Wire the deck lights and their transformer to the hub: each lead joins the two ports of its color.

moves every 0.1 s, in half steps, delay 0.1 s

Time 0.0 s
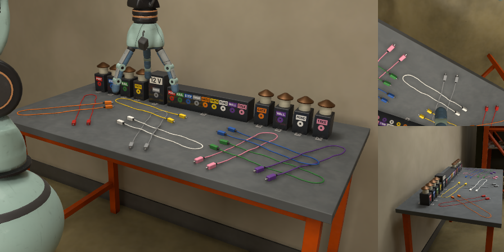C522 R473571499500600500411500545142t500418647i571541647m429541647e411466458

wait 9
Rt500501500i499500500m501500500
R500502500t500512500i490494500m510494500
R500506500
Rt500510499i491495499m509495499
Rt500507499i491495499m509495499
Rt500506500i490495500m510495500
Rt500505500i490494500m510494500
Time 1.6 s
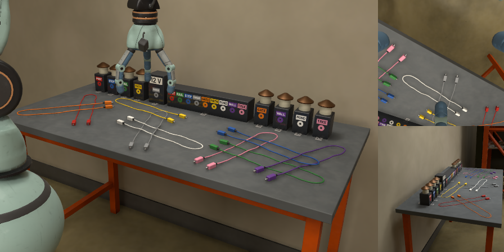C522 R473572499500600500411500545114t500434646i556532646m444532646e411466458

Rt500506500i489494500m511494500
Rt500507500i490494500m510494500 B502500502
Rt500508500i490494499m510494499 B509499510
Rt500509500i490494495m510494495 B521497522
Rt500509500i490494491m510494491 B534496535
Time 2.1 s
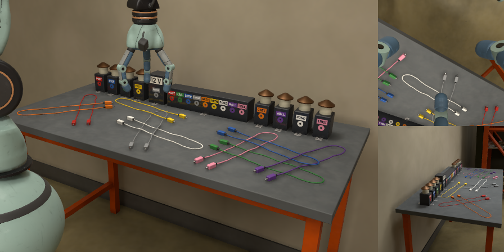C522 R473571501500600500410500544083t500444647i540523646m460523646e413466462

Rt500509500i488493488m512493488 B546495546
Rt500511495i489494491m510494491 B554494555
Rt500512492i490494495m510494495 B560494562
Rt500512489i492495498m509495498 B563494565
Rt500513490i490494499m511494499 B563494565
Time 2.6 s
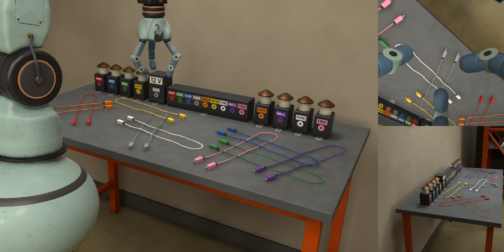C522 R476572538500600500403500525045t500462640i523514633m477514633e425466489

Rt500509494i495497500m505497500 B562495564
Rt500507498i496497500m504497500 B557495559
Rt500505500i497498500m502498500 B551495553
Rt500505500m502499500 B541496543
Rt500506500 B530497531
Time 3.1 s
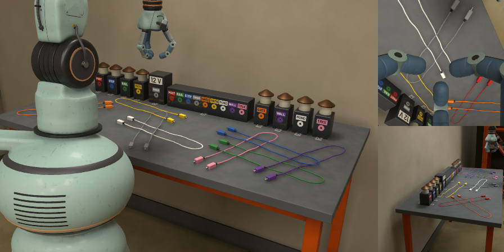C522 R470572580500600500400500503024t500475633i515508633m485508633e431466518

Rt500506500 B517498519
Rt500505500
Rt500502498i497498498m504498498
Rt500501500i500501500m501500500
Rt500501500i501501500
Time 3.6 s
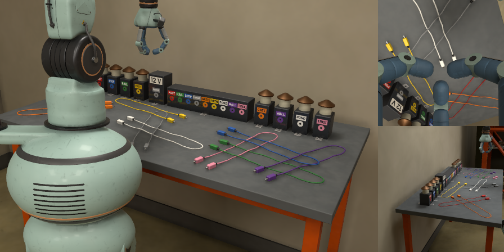C522 R467572587500600500400500499016t500482632i513507632m487508632e431466523

Rm498501501
hold
Rm499500500
hold
hold
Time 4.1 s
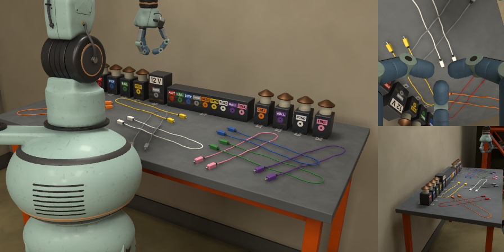C522 R467572587500600500400500499017t500483632i515509632m486508633e431466523

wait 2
R500498500
Re498508496
Re495514492
Re495520491
Re495520491
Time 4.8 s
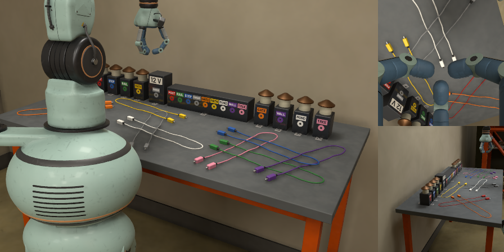C522 R467572587500600500400500499017t500483632i515509632m486508633e430468521

Re493522491
Re493524489
Re493528489
Re493530489
Re493532489
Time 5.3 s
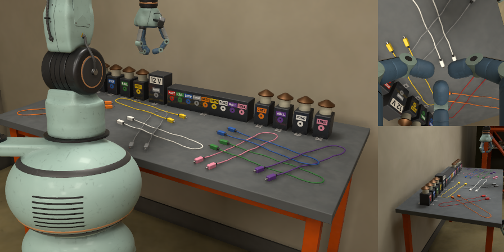C522 R467572587500600500400500499017t500483632i515509632m486508633e428475519

Re493534489
Re493538489
R500498500e493538489
Re493538491
Re493538493
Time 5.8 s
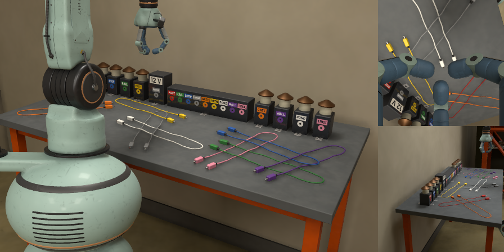C522 R467571587500600500400500499017t500483632i515509632m486508633e426485516

Re493538493
Re493538495
Re493538495
Re494540497
Re494542497
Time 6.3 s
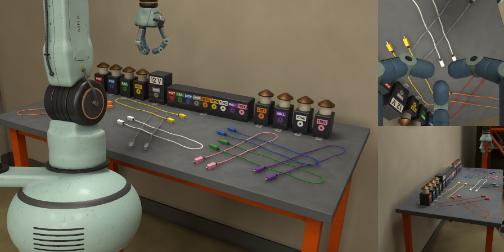C522 R467571587500600500400500499017t500483632i515509632m486508633e425495514

Re494542499
Re494540501
Re492542501
R502500500e492544503
Re492544505
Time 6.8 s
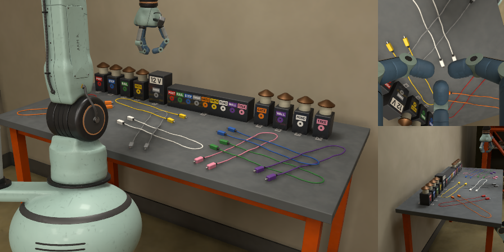C522 R467571587500600500400500499017t500483632i515509632m486508633e423507514

R500500500e493544507
Re493546507
Re493546509
Re493546511
Re493546513
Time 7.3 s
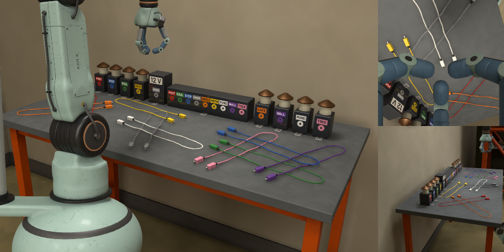C522 R467571587500600500400500498017t500483632i515509632m486508633e421519516

Re495546513
R500502500e495540513
Re497532510
Re499524510
Re501520508
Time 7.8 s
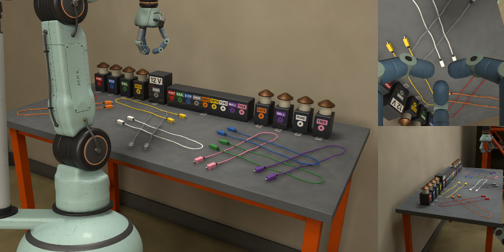C522 R467571587500600500400500498017t500483632i515509632m486508633e419529519

Re501518506
hold
R500502500e500510504
Re500510504
hold
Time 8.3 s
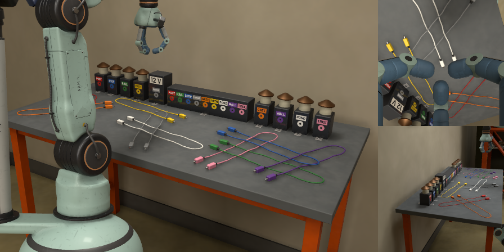C522 R467572587500600500400500499017t500483632i515509632m486508633e419533520

hold
hold
R508518515496500502500
R514538533491500507500
R520554548487504506500
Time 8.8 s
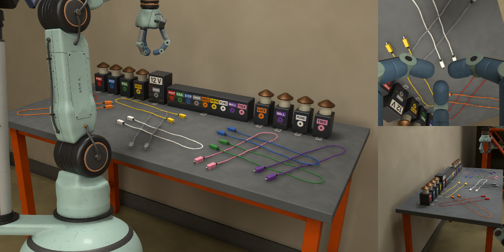C522 R468575590498600497400498498017t500483632i515509632m486508633e423533524

R522560554486512500500
R525566560485520494500
R525576566483526488500
R526578568484530482500
R525576566487532477500
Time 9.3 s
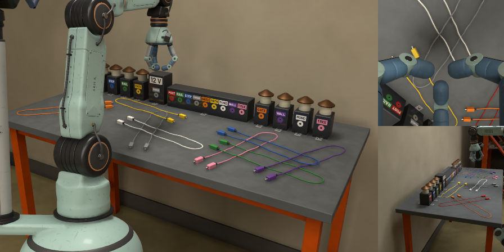C522 R475593607503598481402506518017t500483632i515509632m486508633e434538542

R523572562491532475500
R523572562495532472500
R523572562497532470500
R523574562499532470500
R523576562501530472500
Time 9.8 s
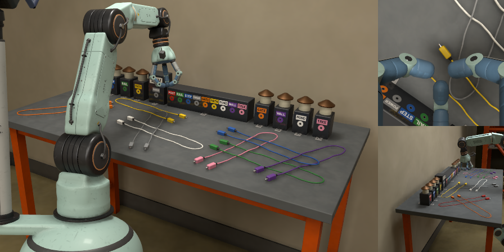C522 R482613623520594472416532545017t500483632i515509632m486508633e440548560

R523578560503528472500
R522574556503522475500
R519564546504516481500
R514556533502510486500
R508542519499506492500
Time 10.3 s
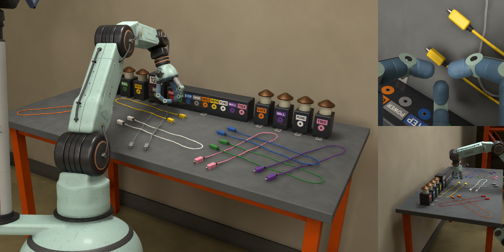C522 R488631637533589468434546560017t500483632i515509632m486508633e443561575

R503522510
R500508504
R500500500
hold
R502502500
R510512497
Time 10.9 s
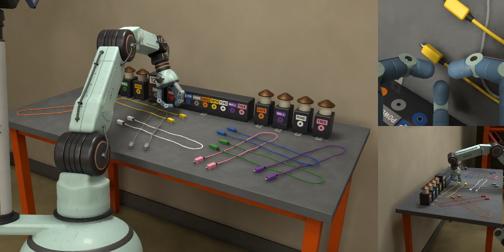C522 R488634638534588468436547561017t500483632i515509632m486508633e443564577

R519524494
R519530492
R513534492500498500500
R508532495
R504528498
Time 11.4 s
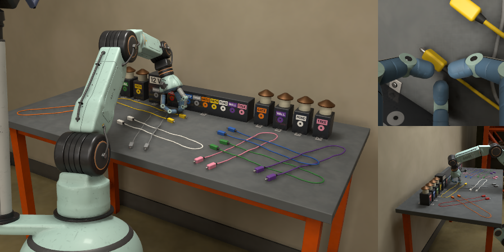C522 R492641637534588468435547560017t500483632i515509632m486508633e445565578

R500522500
R500520500t500504501i496498500m504498500
R500520500500500500500t500503502
Rt500502502i496498500m504498500
Ri496497500m504497500
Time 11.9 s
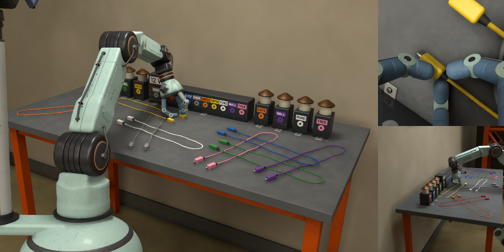C522 R493643636535588468436547560013t500483630i512507632m489507633e445565578

Ri496497500m501500500
Ri500500501m500500499
Rt500499502i498499498m503499498
Rt500502501i494497496m507497496
Rt500504499i491495493m510495493
Rt500505499
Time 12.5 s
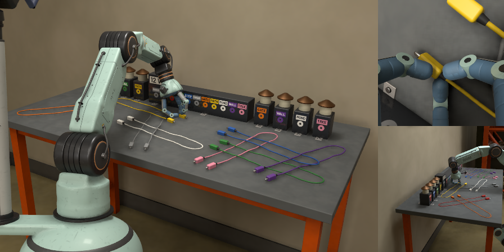C522 R492644637535588468435547560011t500482629i510504632m489504632e445565578

hold
R500508498
R500500498
R502492498
R502484500t500503501i492497495
R500474500i491497495m509496495
R500470500i491497495
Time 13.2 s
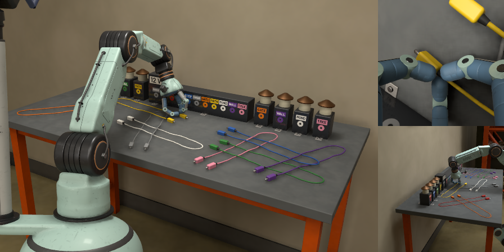C522 R492641636535588468435547560006t500486629i509503631m491503631e445564577

R500468500t500502500i491497495m509497495
R500470500t500503500i490497495m510497495
R500480500i490498494
Rt500502500i489498494m511497494
Rt500503499i489497493
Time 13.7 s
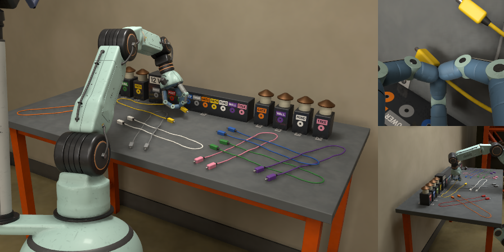C522 R492634636535588468435547560002t500489629i508501632m492501632e445563576

Rm511497493
R496498500t500504498i486496491m514496491
R484490502502492498500t500509495i480492484m520492484
R470480501504482498500t500512492i477491479m523490479
R454478503502472496500i476490478
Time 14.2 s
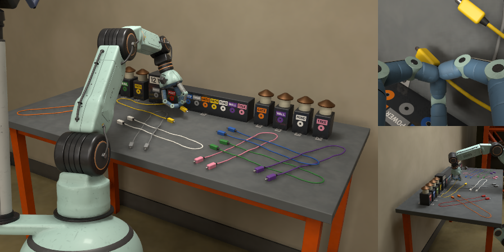C522 R490633637537588470433547558001t500490630i508501633m493501633e442559574

R443484508501464494500t500512491m524490477
R433490514501456494500
R433492514501450494500t500513491i476490477
R434496518501446494500
R436498519503446494500
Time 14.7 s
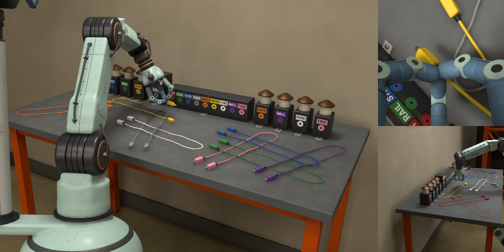C522 R474629640550586489419551529001t500490630i508501634m493501633e432550564

R438500521503446492500
R440500523503444492500
R442502525503444492500
R445504526503446492500
R445506528503446492500
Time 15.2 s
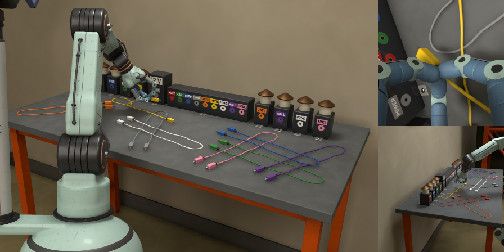C522 R459630646555581519419557487000t500491630i508501634m493501634e427544555

R445506532503446492500
R446508536503446492500
R446510540503446492500
R447514546503448492500
R451518552503452492500
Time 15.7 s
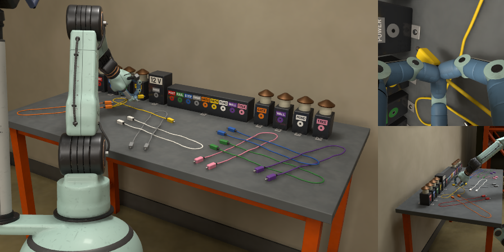C522 R443632657545576546440564452000t500491630i508501634m493501634e425543554

R460520559505458491500
R472520559505468493500
R490516551504482496500
R503512542504492498500
R505508524
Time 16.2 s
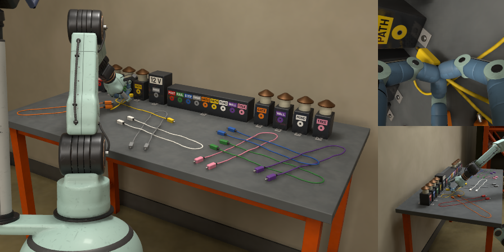C522 R435636672534572560460569440000t500491630i508501634m493501634e424548561

hold
hold
hold
hold
hold
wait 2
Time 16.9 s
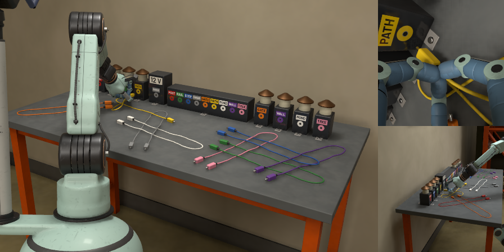C522 R436637674534571561461570440000t500491630i508501634m493501634e424549562

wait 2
R507496505502502500500
R511492509504504500500
R513492511504504498500
R513492511502504498500
R511494511
R507498511
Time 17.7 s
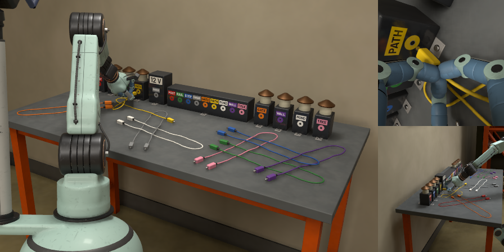C522 R439635676537570561460572443000t500491630i508501634m493501634e425550563

R505500509
R505500509
R507500511
R508500515
R510502515
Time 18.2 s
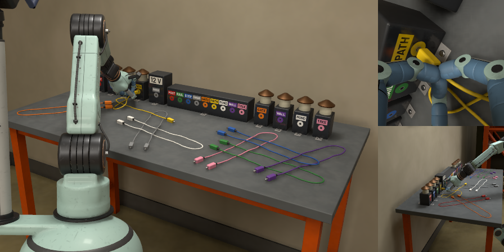C522 R440635678537570561460571443000t500491630i508501634m493502634e425551565

R510502517502500500500
R512500519
R512502519i475488476m524487477
hold
hold
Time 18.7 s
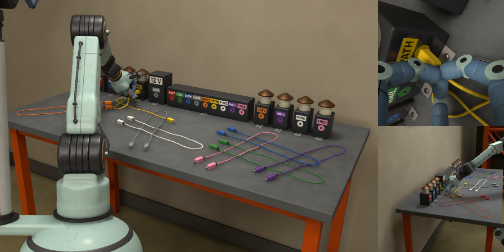C522 R441635680537570562460572443000t500492630i508502634m493503633e425551566

R505502509
R502502502
R500502500
R500502498
hold
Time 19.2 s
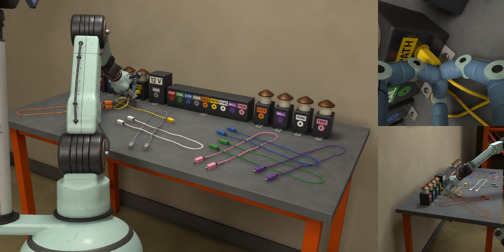C522 R441635679537569562460572443000t500491631i508501634m493502634e425551565

hold
R500500500
Rt500508494i481493483m518492484
Rt500500499i495501493m504500494
Rt500493502i505506498m494506498
R498500498t500492502i507508498m492507499
Ri508508500m492507500
Rt500498501m496503501
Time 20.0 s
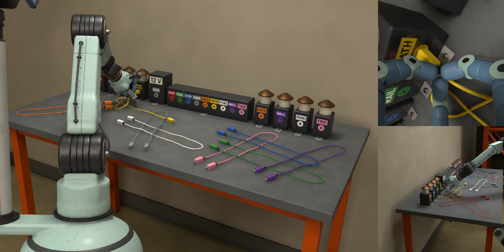C522 R440635679537569562460572443013t500484632i512507632m488507632e425551565

Ri502501500
R499494494i499499501
R496478480500502502500
R494466464500508504500
R498462450501522508500
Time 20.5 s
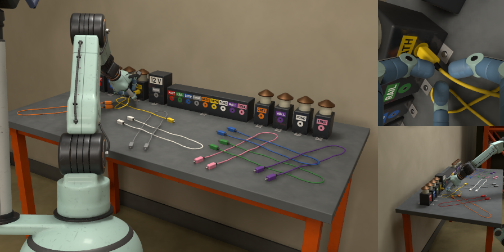C522 R440632676537570562458572444018t500484633i515509633m485509633e425548561

R506470443499536512500
R514474442498550516500
R520480443498558518500
R524484449498560518500
R527486453496562517500
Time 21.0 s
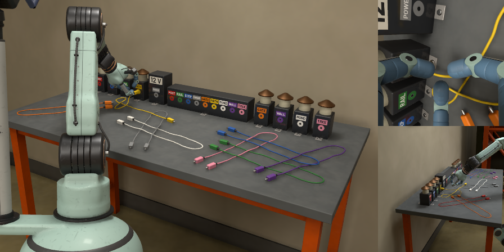C522 R443625660549575544431564467017t500484633i514508633m485509633e425544555

R530488458494562517500
R530492460496562517500
R534492462496564515500
R536492462493564513500
R536492464493562513500
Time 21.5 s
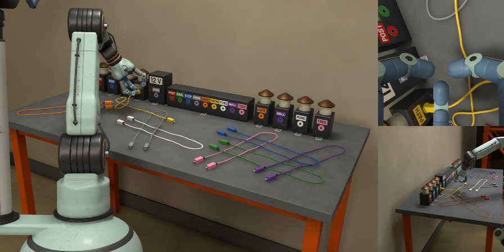C522 R452622648553584511415552511017t500484633i514508633m485509633e426547560

R538492464491562511500
R542492461491562511500
R542494463491558509500
R542492463491552507500
R538494465491542505500
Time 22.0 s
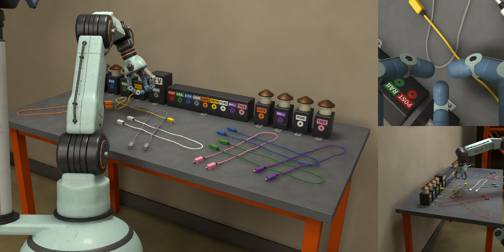C522 R462620637540589478428546553017t500484633i514508633m485509633e432552567

R533496470492530503500
R524496477494520503500
R513498488
hold
hold
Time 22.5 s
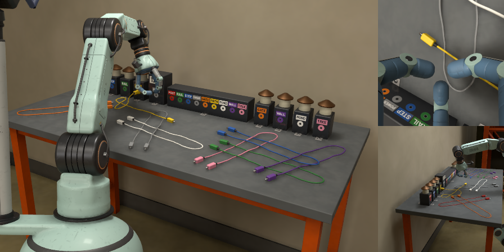C522 R468619631532588466439547564017t500484633i514508633m485509633e435554568

R509510495
R521520490
R528528485500498498500
R532536484500496498500
R532544482500494500500
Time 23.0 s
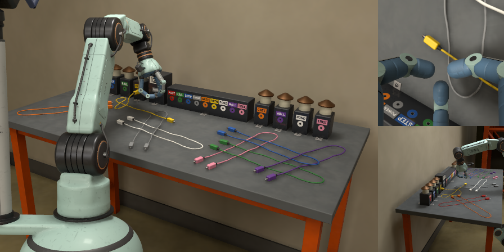C522 R473624629533588466439547563017t500484633i514508633m485509633e436553567

R532550482
R524550485502496500500
R517548490
R511540493
R507536493
